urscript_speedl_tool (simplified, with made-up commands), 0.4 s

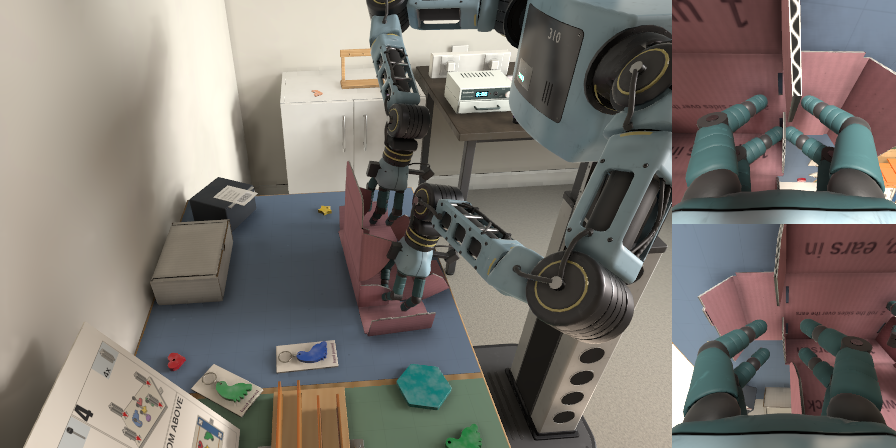R 82 600 862, -23 97 -3, 15 0 -99, 33, tips 18 -25 131, 19 25 131, -19 25 131, -19 -25 131. L 98 664 670, -30 95 -5, 15 0 -99, 34, tips 18 25 130, 19 -25 131, -19 -7 126, -19 7 126. Base. Camera 690, -1 59 81, 100 2 0

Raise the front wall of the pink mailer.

right: speedl(in_tool([0.069, -0.005, 0.006, 0.00, 0.60, -0.01]), a=5)
right: rq_move(178)
right: set_thumb([0.000, 0.000, 0.000])
right: set_index([0.000, 0.000, 0.000])
right: set_middle([0.000, 0.000, 0.000])
right: set_ring([0.000, 0.000, 0.000])
left: speedl(in_tool([0.005, 0.000, 0.015, 0.01, -0.07, -0.01]), a=5)
left: rq_move(177)
left: set_thumb([0.000, 0.000, 0.000])
left: set_index([0.000, 0.000, 0.000])
left: set_middle([0.000, 0.000, 0.000])
left: set_ring([0.000, 0.000, 0.000])
set_base([0.000, 0.000, 0.000])
